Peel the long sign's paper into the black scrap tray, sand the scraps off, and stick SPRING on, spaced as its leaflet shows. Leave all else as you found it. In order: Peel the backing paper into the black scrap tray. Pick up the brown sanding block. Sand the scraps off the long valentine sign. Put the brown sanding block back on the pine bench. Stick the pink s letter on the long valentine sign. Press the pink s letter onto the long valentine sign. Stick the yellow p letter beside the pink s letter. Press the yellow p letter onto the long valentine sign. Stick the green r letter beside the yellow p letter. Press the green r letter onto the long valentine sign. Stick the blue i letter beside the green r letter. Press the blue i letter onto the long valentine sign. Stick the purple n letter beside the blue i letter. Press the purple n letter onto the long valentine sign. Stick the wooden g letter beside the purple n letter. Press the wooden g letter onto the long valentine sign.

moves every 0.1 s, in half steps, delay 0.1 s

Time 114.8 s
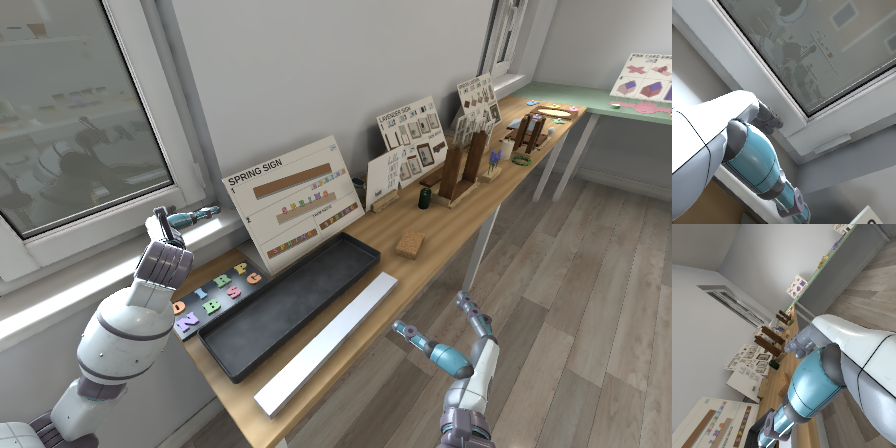C536 R540618338462505592592497539119t521486652i530630654m506630655e497672184 L399610418528517594595483475119t521513652i530370654m506370654e350677307

hold
R500496500 L500496500e519502486
R500486500e504486498 L500484500e558502460
R500472500e508472496 L501470498e588494441
R501458498e509460497 L502458497e596478437
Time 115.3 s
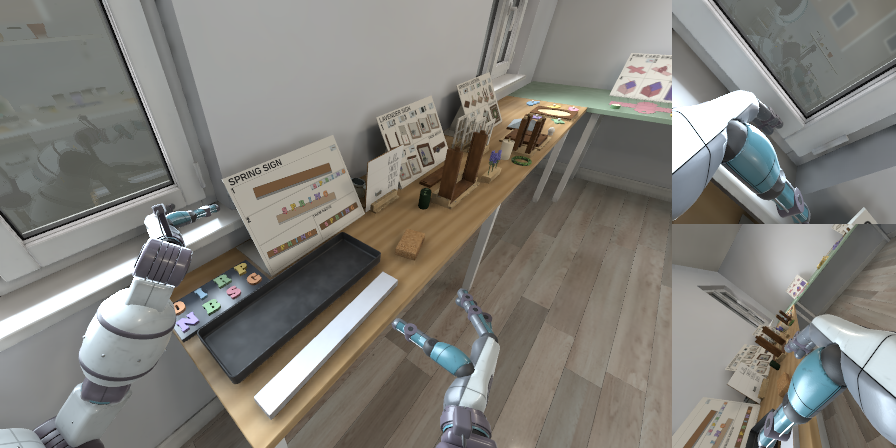C536 R540615338462505592592497538119t521486652i530630654m506630655e498669184 L399607418528517594595483474119t521514652i530370654m506370654e360677300

R500448500e510454500 L501450498e597464442
R500440500e513452502 L500442500e598454451
R500446500501500498500e509456501 L500448500e580452457
R500452500e504456501 L500452500503498499500e560452465
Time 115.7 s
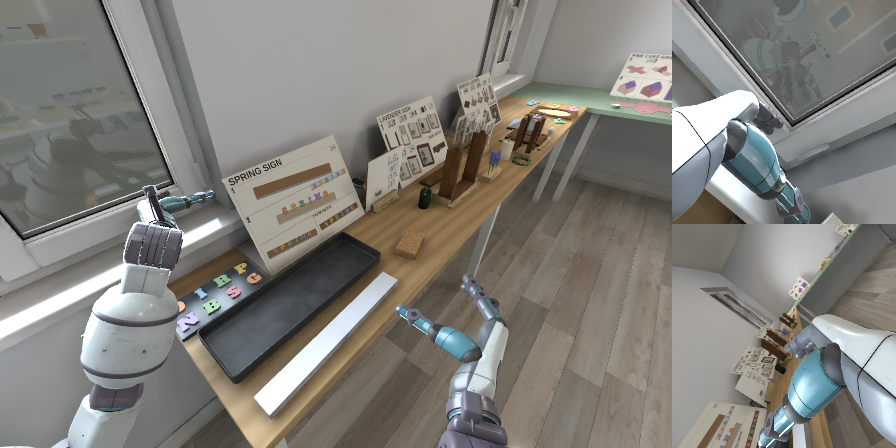C536 R540603338462505592592496538119t521486652i530630654m506630655e500660185 L399595418528518594595483474119t521514652i530370654m506370654e378668291

R499456502e503458499 L500456500e548452468
R499454502e504456501 L500454500e549448470
R500454500e503456499 L501454498e548446472
R501454498e503456499 L500454500e547444474
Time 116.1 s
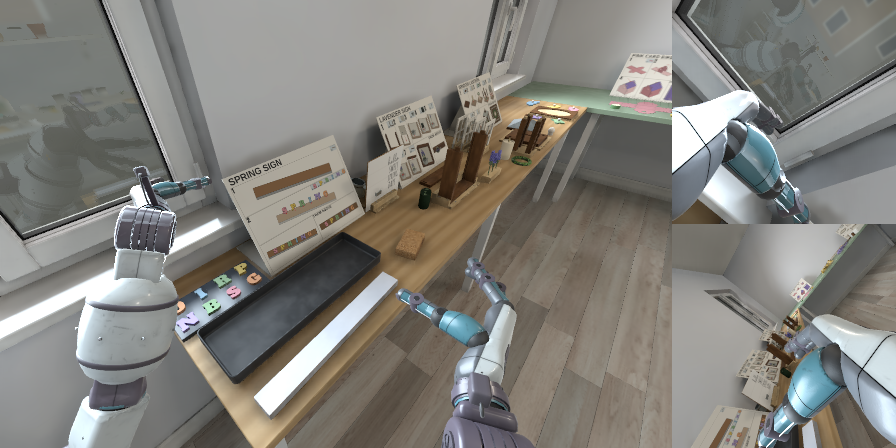C536 R540594339462505592592496538119t521486652i530630654m506630655e501651185 L399586418528517595595483475119t521514652i530370654m506370654e388658285

R501454498e503456499 L500456500e544444474
R500456500e501456498 L500456500e542442473
R500456500e501454498 L501456498e543438471
R500458500e501452496 L500456500e543436471
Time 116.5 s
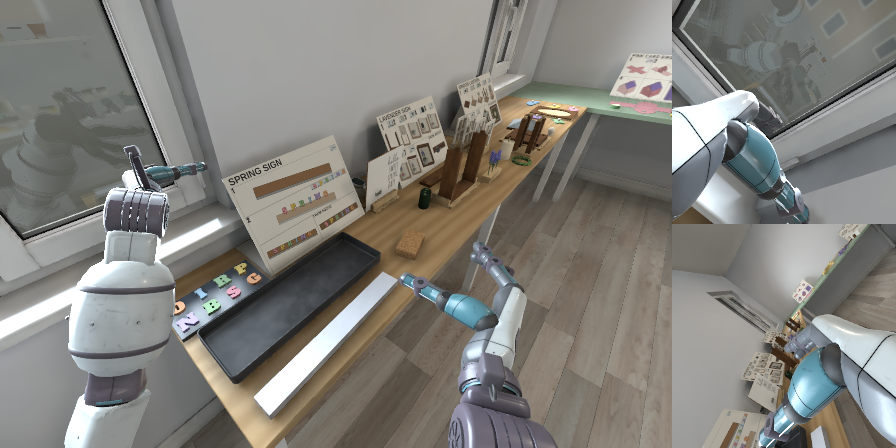C536 R540585338462505592592496538119t521486652i530630654m506630655e501641184 L399576418528516595595483475119t521514652i530370654m506370654e397646280

R500458500e502450497 L500458500500500500500e548432468
R500462500e502450494 L501462498e552428463
R500470500e498450492 L501472498e539432464
R500484500499500502500e496460488 L500488500e516452472
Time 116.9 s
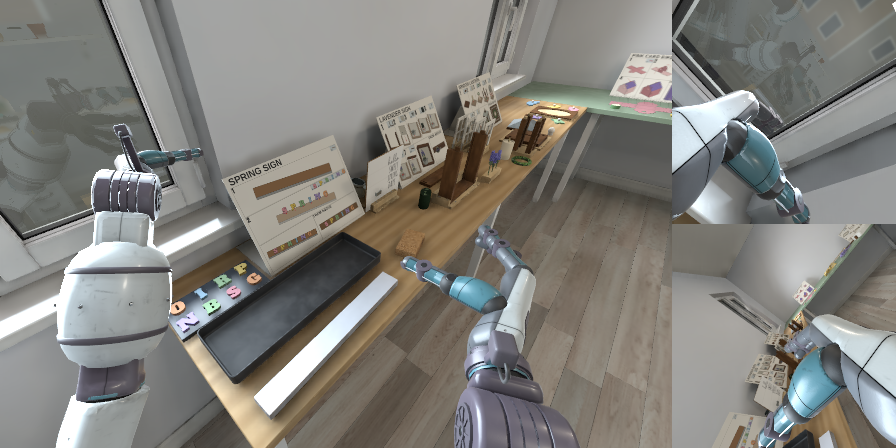C536 R540577338462504592592496538119t521486652i530630654m506630655e501631183 L399569418528516595595483475119t521514652i530370654m506370654e406632273

R498498499 L500500500497500501500e502478487
R500506500 L500508500497500501500
L500500500
hold
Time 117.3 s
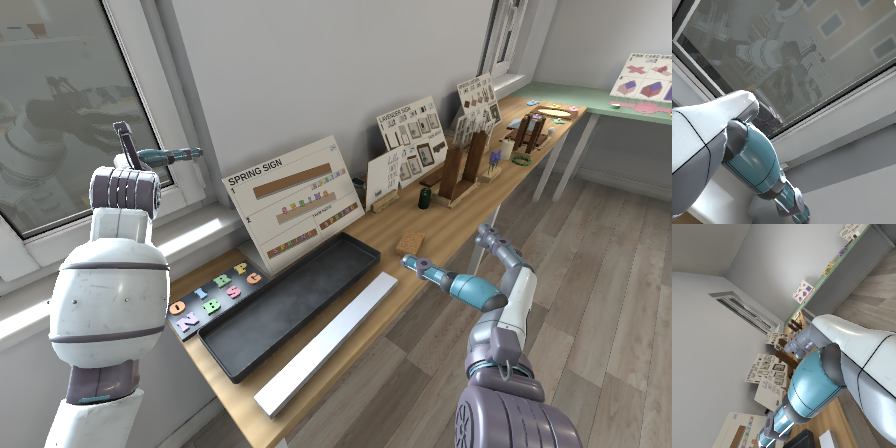C536 R540577338462505592592497538119t521486652i530630654m506630655e501629182 L399569418528518594595483475119t521514652i530370654m506370654e406629271

hold
hold
B500499500
B499497501
B499494502
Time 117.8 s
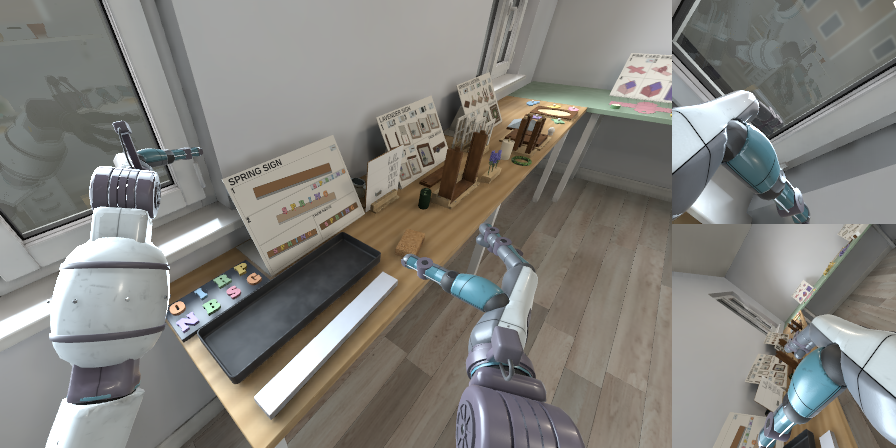C536 R540577338462505592592497538119t521486652i530630654m506630655e501629182 L399569418528518594595483475119t521514652i530370654m506370654e407629271

B498491503
B498489503
B497487504
B497485505
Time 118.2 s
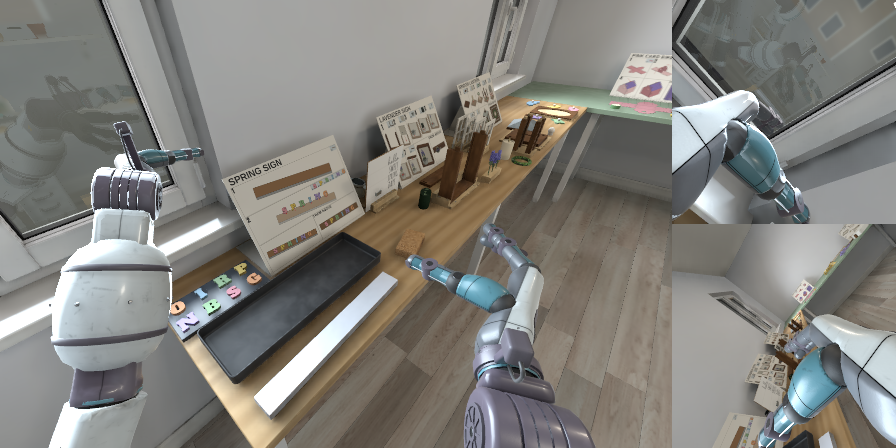C536 R543577337461505592592497539119t521486652i530630654m506630655e505629180 L401569416527517595595483476119t521514652i530370654m506370654e410629269

B497482506
B497479506
B496477507
B495476508
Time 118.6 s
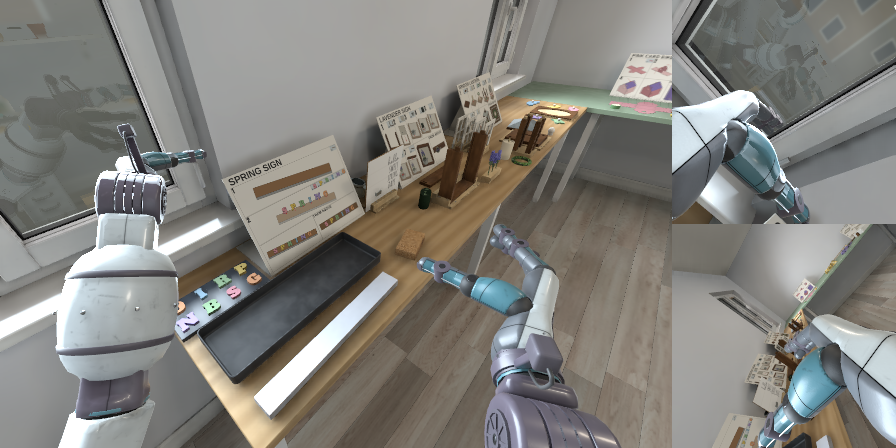C536 R547577336459505591591497541119t521486652i530630654m506630655e513629178 L404569412526517595596483477119t521514652i530370654m506370654e416629265

B495474509
B494472509
B494469509
B494468510
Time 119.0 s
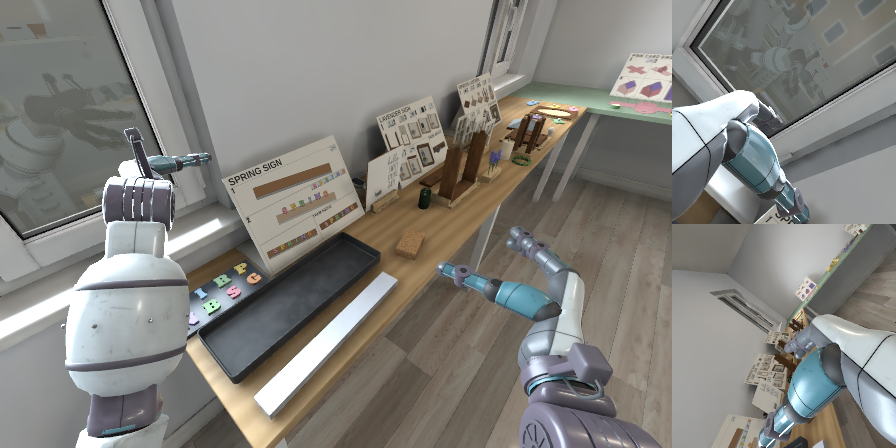C536 R554577334457505590590496543119t521486652i530630654m506630655e524629175 L408569406523517596596483480119t521514652i530370654m506370654e425629259

B494466511
B494465511
B493463511
B493462512
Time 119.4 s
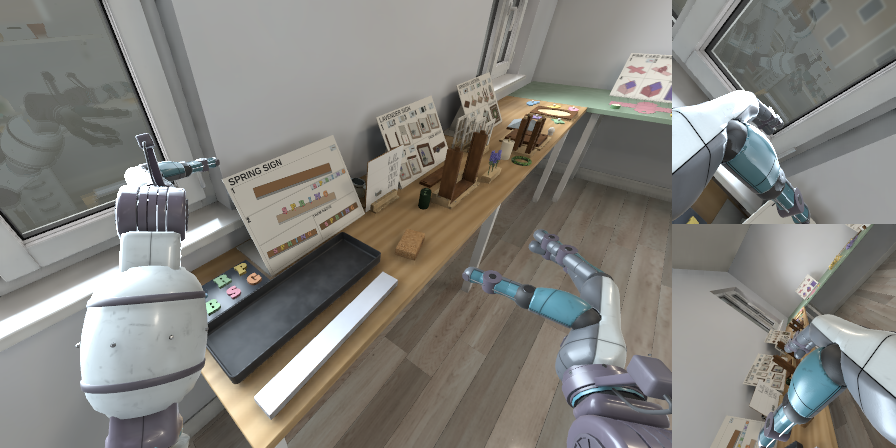C536 R562577331454505589589497546119t521486652i530630654m506630655e538629172 L415569399520517596597483482119t521514652i530370654m506370654e436629253

B493461512
B493460513
B492459513
B492458513
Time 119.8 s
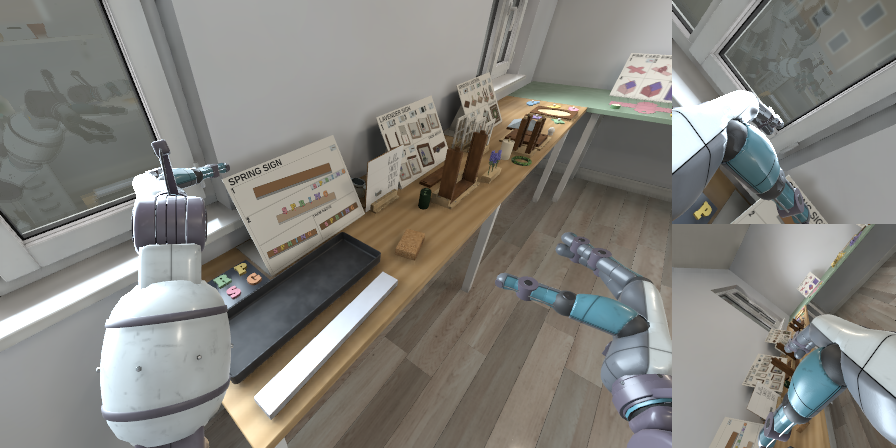C536 R572577329451505587587497549119t521486652i530630654m506630655e553629168 L423569391517517597598483486119t521514652i530370654m506370654e449629245

B492458513
B492458513
B492457514
B492457514
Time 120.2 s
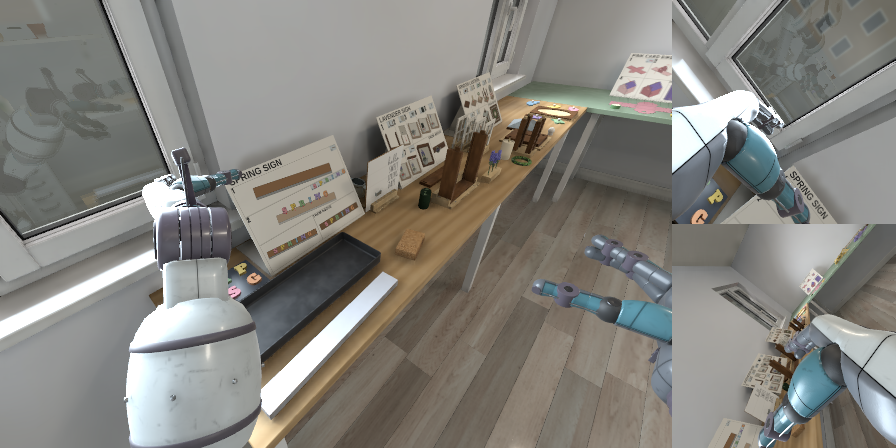C536 R583577326448505585585497552119t521486652i530630654m506630655e570629165 L431569383513517598598483490119t521514652i530370654m506370654e463629238

B492457514
R500500500 B492457513
B492457513
B493458513
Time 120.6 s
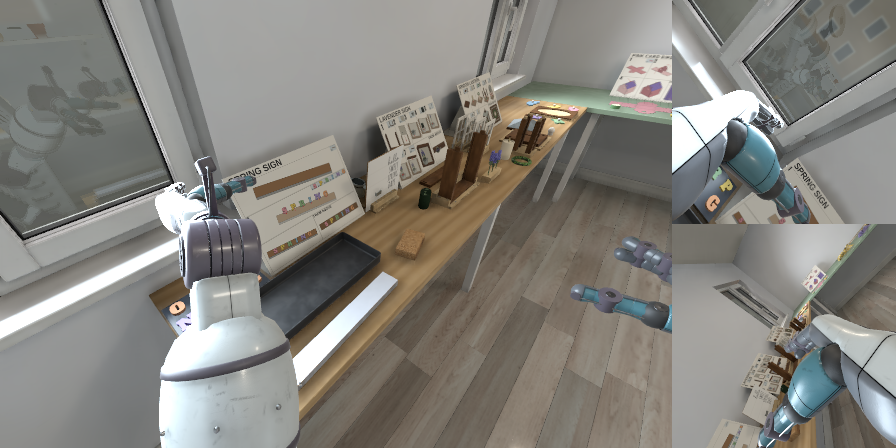C536 R594577324445505583583497555119t521486652i530630654m506630655e587629162 L440569375510517598598483493119t521514652i530370654m506370654e477629231

B493459513
B493459513
B492460512
B492461512
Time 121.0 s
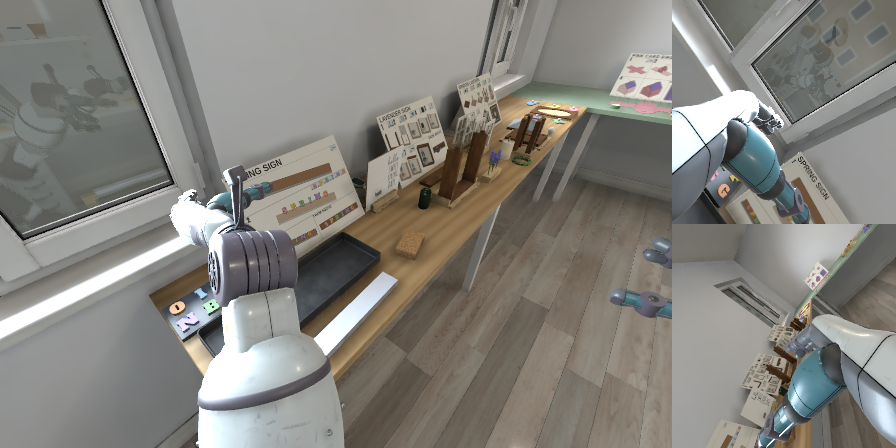C536 R605577323442505581581497558119t521486652i530630654m506630655e604629161 L449569368506517598599483497119t521514652i530370654m506370654e491629226

B493463512
B493464512
B494465511
B494466510
